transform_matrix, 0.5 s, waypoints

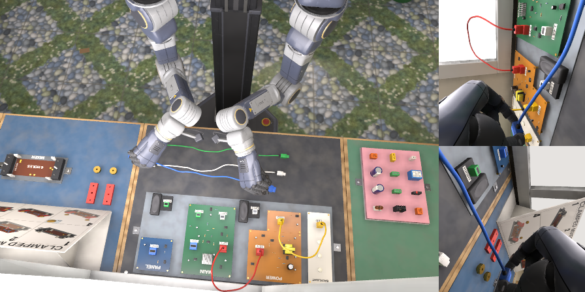R 402 -270 105, -10 -74 -67, 99 -13 0, 7, tips 16 29 124, 16 58 126, 7 45 63, -10 43 56, -22 42 51. L 461 135 104, 15 72 -67, -98 20 0, 7, tips 15 -30 124, 16 -60 125, 6 -44 64, -10 -41 58, -22 -41 53. Base. Camera 748 35 1092, -38 -5 -92, -9 100 -1
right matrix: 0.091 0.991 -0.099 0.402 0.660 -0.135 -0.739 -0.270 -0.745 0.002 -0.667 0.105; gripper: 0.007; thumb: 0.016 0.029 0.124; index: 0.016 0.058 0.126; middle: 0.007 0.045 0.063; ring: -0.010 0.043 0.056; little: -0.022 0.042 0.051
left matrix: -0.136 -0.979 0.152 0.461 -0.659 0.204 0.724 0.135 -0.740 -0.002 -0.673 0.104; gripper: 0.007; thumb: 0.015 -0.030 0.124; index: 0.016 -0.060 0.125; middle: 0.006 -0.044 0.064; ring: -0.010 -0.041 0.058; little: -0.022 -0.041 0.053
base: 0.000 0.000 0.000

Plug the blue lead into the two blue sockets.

right matrix: 0.091 0.991 -0.099 0.401 0.660 -0.135 -0.739 -0.271 -0.745 0.002 -0.667 0.105; gripper: 0.000; thumb: 0.017 0.046 0.119; index: 0.019 0.041 0.120
left matrix: -0.136 -0.979 0.152 0.461 -0.659 0.204 0.724 0.133 -0.740 -0.002 -0.672 0.104; gripper: 0.000; thumb: 0.016 -0.038 0.122; index: 0.017 -0.053 0.123; ring: -0.010 -0.041 0.057; little: -0.021 -0.040 0.053
base: 0.026 -0.086 0.000
